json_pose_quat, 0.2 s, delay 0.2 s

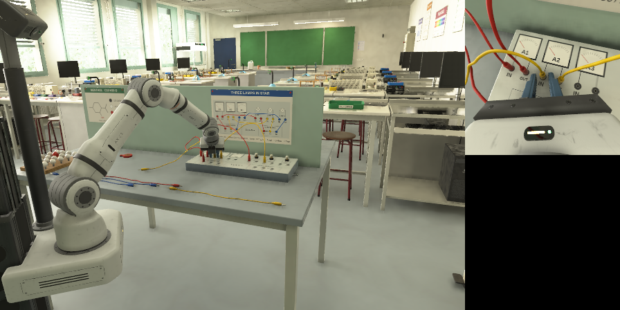R 611 502 59, 21 61 -76, 94 -33 0, 24. Base. Camera 260 -1012 525, 27 92 -29, 96 -29 -3
{"arm": {"position": [0.611, 0.502, 0.059], "rotation": [0.200, -0.765, -0.544, -0.280], "gripper": 0.024}, "base": [0.000, 0.000, 0.000]}

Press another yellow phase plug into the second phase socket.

{"arm": {"position": [0.600, 0.481, 0.084], "rotation": [0.198, -0.770, -0.542, -0.274]}}
